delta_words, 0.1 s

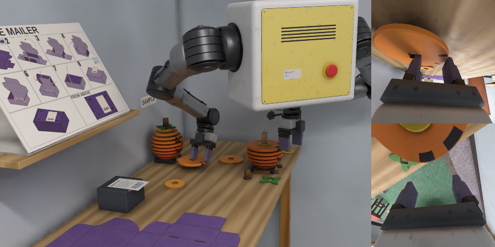R 367 469 1496, 0 100 0, 69 0 72, 78. L 32 545 1611, -23 88 -41, 87 0 -49, 48. Base. Camera 592, -1 24 97, 100 5 0

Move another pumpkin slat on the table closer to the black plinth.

R right 0 L right 34 down 6 away 6 ccw 5 close 6 B500500500
